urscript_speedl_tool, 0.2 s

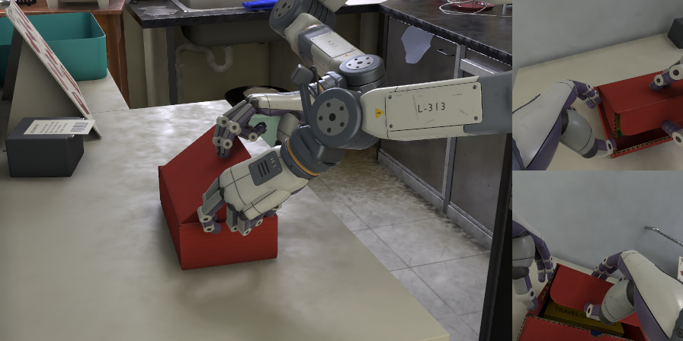R -22 409 1001, -53 78 -33, -81 -58 -6, 42, tips 14 18 124, 24 75 126, 6 77 126, -10 40 66, -21 39 60. L -22 452 905, -13 86 49, 95 -4 31, 64, tips 17 -7 124, 25 -86 125, 6 -85 125, -9 -40 65, -21 -39 59. Base. Camera 1311, 0 39 92, 100 0 0

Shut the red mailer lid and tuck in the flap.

speedl(in_tool([-0.018, -0.086, 0.030, 0.07, -0.02, -0.03]), a=5) # right
rq_move(151) # right
set_thumb([0.000, 0.000, 0.000]) # right
set_index([0.000, 0.000, 0.000]) # right
set_middle([0.001, -0.005, -0.004]) # right
set_ring([0.000, 0.000, 0.000]) # right
set_little([0.000, 0.000, 0.000]) # right
speedl(in_tool([0.000, 0.000, 0.000, 0.00, 0.00, 0.00]), a=5) # left
rq_move(90) # left
set_thumb([0.000, 0.000, 0.000]) # left
set_index([0.000, 0.000, 0.000]) # left
set_middle([0.000, 0.000, 0.000]) # left
set_ring([0.000, 0.000, 0.000]) # left
set_little([0.000, 0.000, 0.000]) # left
set_base([0.000, 0.000, 0.00])
